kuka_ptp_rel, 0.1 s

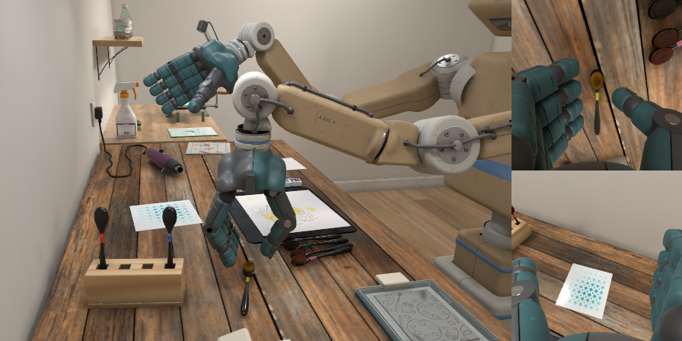R joints 65 29 79 39 -79 86, 838 -203 273, 78 32 -53, 38 -92 1, 156, tips 0 -97 180, 43 93 184, 14 93 184, -14 93 184, -43 93 184. L joints 80 13 38 17 -109 -3, 741 159 66, 1 0 -100, -96 26 -1, 40, tips 0 34 180, 43 -31 183, 14 -31 183, -14 -31 183, -43 -31 183. Torso joints 331. Camera 904 857 433, -23 -92 -30, -97 23 3

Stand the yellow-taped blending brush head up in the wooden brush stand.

L: PTP_REL {A1 -0.12, A2 -0.07, A3 0.12, A4 -0.04, A5 0.01, A6 0.05}
L: GRIP(40.4)
